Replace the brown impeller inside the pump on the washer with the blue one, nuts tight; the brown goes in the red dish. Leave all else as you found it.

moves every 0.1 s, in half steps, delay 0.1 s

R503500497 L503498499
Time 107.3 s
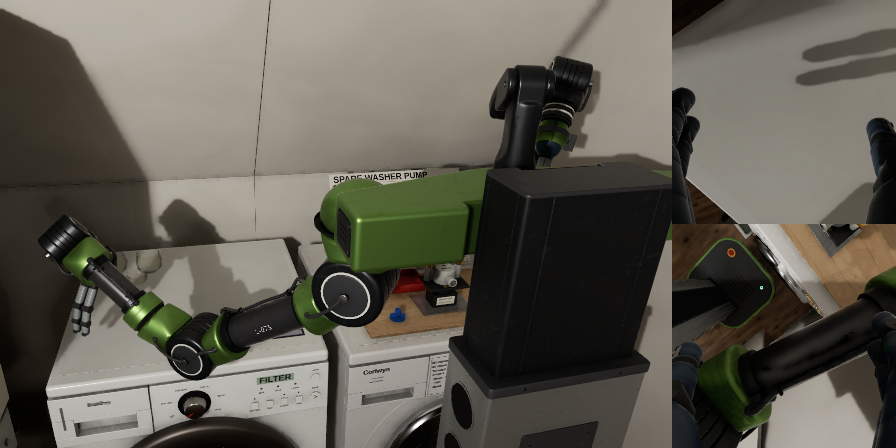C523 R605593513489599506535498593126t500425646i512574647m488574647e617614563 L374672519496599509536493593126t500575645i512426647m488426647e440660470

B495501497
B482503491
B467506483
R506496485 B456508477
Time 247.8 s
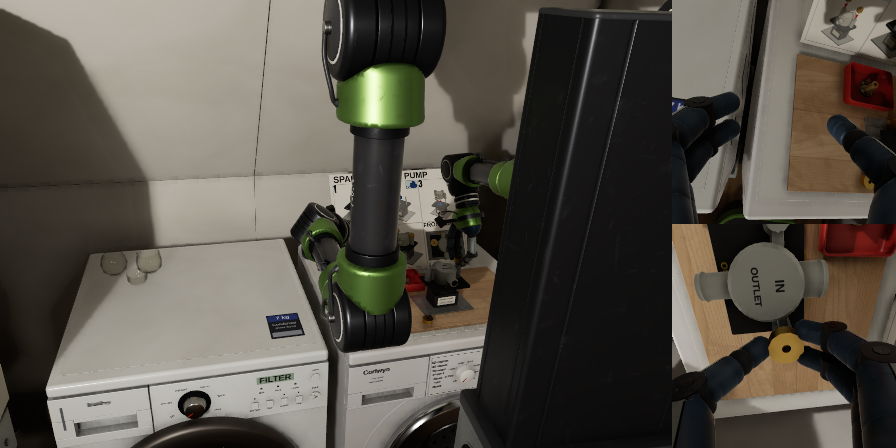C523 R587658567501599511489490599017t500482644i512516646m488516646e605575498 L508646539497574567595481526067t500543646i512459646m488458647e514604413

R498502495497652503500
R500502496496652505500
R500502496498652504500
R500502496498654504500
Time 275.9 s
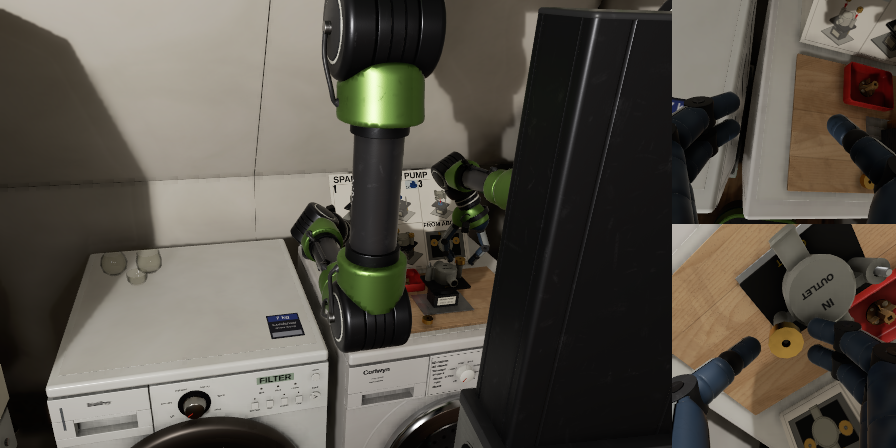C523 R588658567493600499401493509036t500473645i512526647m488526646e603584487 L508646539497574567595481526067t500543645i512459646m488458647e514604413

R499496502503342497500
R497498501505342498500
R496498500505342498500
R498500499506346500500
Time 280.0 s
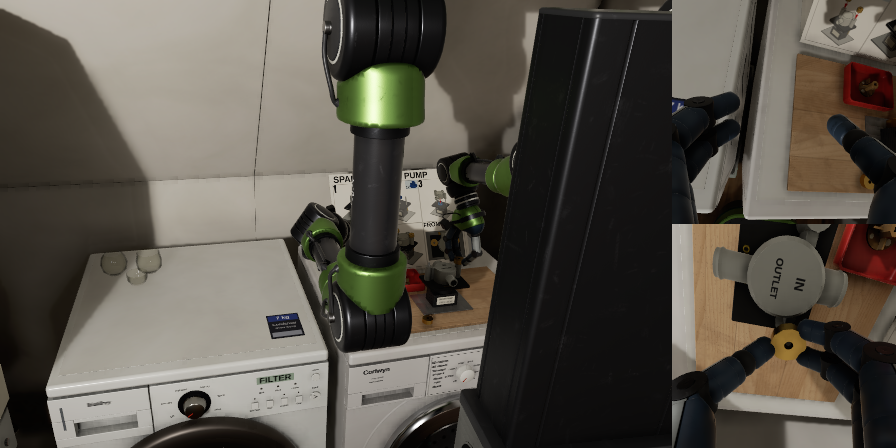C523 R588659566498600507464493593015t500485643i512519646m488516645e604572501 L508646539497574567595481526067t500543646i512459646m488458647e514604413

R499498493497644503500
R499498493497644503500
R498498495497646503500
R498498495498646504500
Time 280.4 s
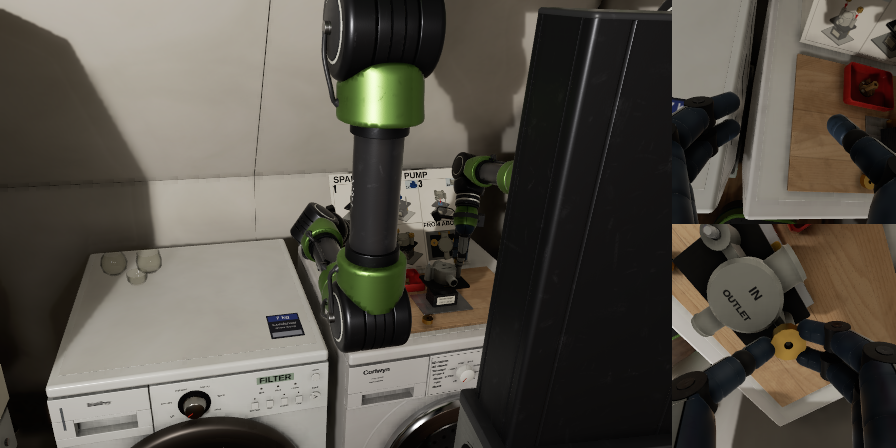C523 R587659566503600506540493591015t500485643i512519646m488516645e610577497 L508646539497574567595481526067t500543646i512459646m488458647e514604413

R497498497498646504500
R495498496500644504500
R497498497500644504500
R496498498500642504500
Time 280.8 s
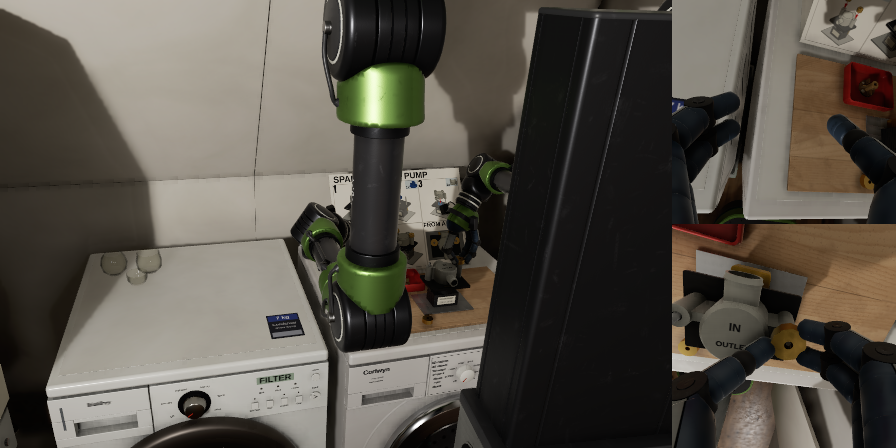C523 R587659566506600502593493536015t500485643i512519646m488516645e614587486 L508646539497574567595481526067t500543646i512459646m488458647e514604413

R496498498500624504500
R496498498500598504500
R496498498503564503500t500526486i500475488m500478490
hold
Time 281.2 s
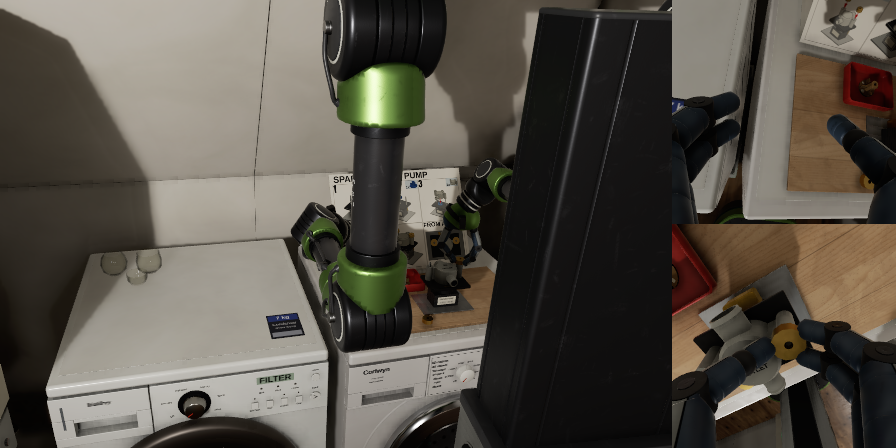C523 R587659566506600498596494473015t500485643i512519646m488515645e615592477 L508646539497574567595481526067t500543646i512459646m488458647e514604413

hold
hold
hold
hold
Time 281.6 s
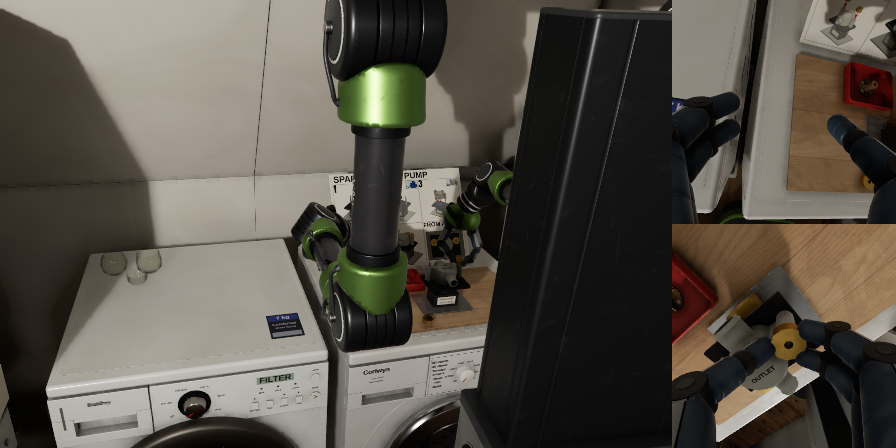C523 R587659566505600498593495464015t500485643i512519645m488515645e615593476 L508646539497574567595481526067t500543646i512459646m488458647e514604413

R499502497t500530482i500470485m500476488
R499508497500502500500t500534477i500467482m500472485
R499512497500506500500t500535477i500466482m500471485
R499514497500514500500i500466481
R500514500499528502500t500534478i500465481
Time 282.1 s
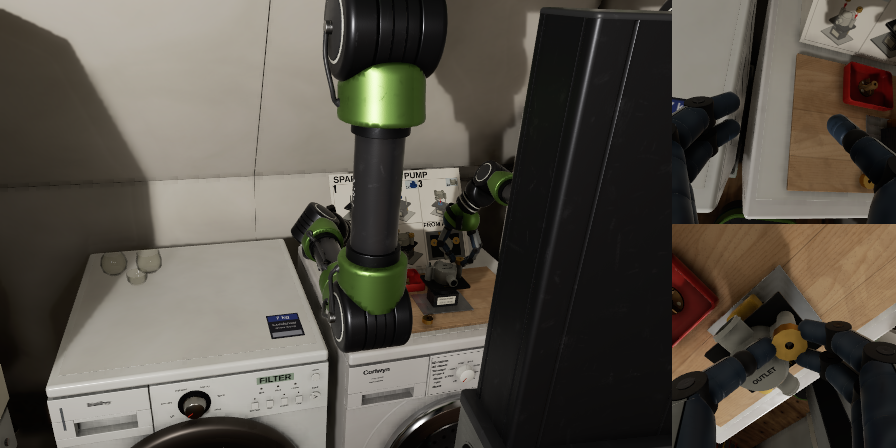C523 R586659567505600499592495461014t500486642i512519645m488515645e615593476 L508646539497574567595481526067t500543646i512459646m488458647e514604413

R500512500499540502500
R500512500499548502500
R500512500499552502500
R500512500499554502500
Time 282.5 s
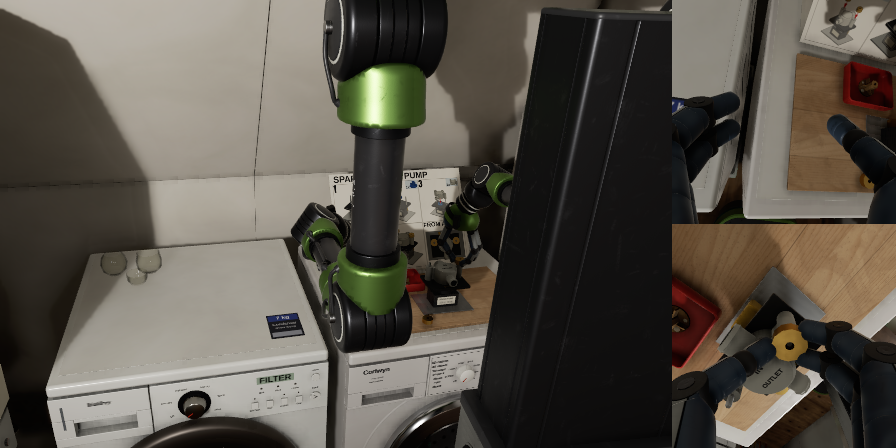C523 R586659567504600497581495442014t500486642i512519645m488515645e614594474 L508646539497574567595481526067t500543646i512459646m488458647e514604413

R500512500500554500500
R500512500500554500500
R500512500502556501500
R502512501501556503500
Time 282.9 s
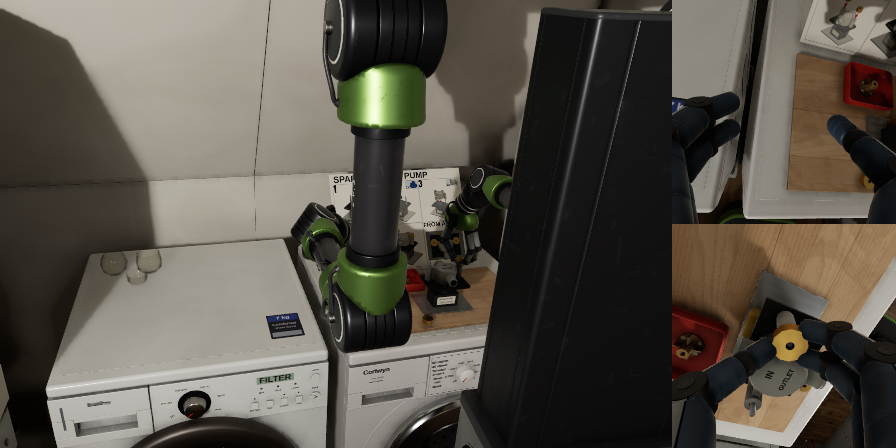C523 R586659567504600496561494421013t500486642i512519645m488515645e614595472 L508646539497574567595481526067t500543645i512459646m488458647e514604413

R502512501501554503500
R502510501500540500500
R503510499500524500500
hold
